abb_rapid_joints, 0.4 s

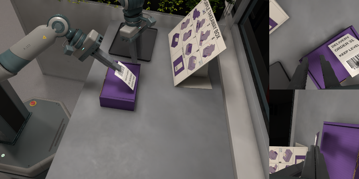R joints 7 -8 -38 107 -33 -75 125, 601 30 982, 79 -1 -62, -62 0 -79, 0. L joints 52 25 -62 87 51 -88 28, 669 125 965, 16 -7 -98, -40 -91 0, 30. Torso joints 919. Base. Camera 721 -516 1565, -4 61 -79, 99 16 7
T_ROB_R: MoveAbsJ [7.1,-7.6,-38.4,106.8,-32.9,-74.6,125.4], vmax, fine, tool0;
T_ROB_R: g_MoveTo 0.0;
T_ROB_L: MoveAbsJ [52.3,24.5,-62.2,87.4,50.6,-87.9,28.2], vmax, fine, tool0;
T_ROB_L: g_MoveTo 30.1;
Set_torso [919.3];
Set_base [0.0,0.0,0.0];

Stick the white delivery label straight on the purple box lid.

T_ROB_R: MoveAbsJ [2.7,-5.6,-40.6,101.5,-35.0,-65.7,130.8], vmax, fine, tool0;
T_ROB_L: MoveAbsJ [52.3,24.5,-62.2,87.3,50.6,-88.0,28.1], vmax, fine, tool0;
